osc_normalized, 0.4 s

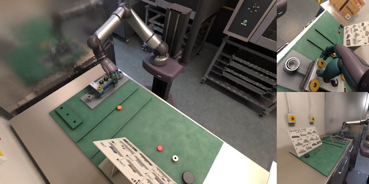R 443 -87 113, 0 0 -100, 2 100 0, 39, tips 15 20 124, 23 74 125, 6 74 126, -10 40 63, -22 40 57. Base. Camera 849 449 817, -47 -38 -79, -65 76 2

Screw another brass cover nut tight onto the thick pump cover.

[0.015, -0.010, -0.008, 0.004, -0.004, 0.328, 0.20, 0.000, 0.000, 0.000, 0.000, 0.000, 0.000, 0.000, 0.000, 0.000, 0.000, -0.002, 0.016, 0.000, 0.000, 0.000, 0.000, 0.000, 0.000]
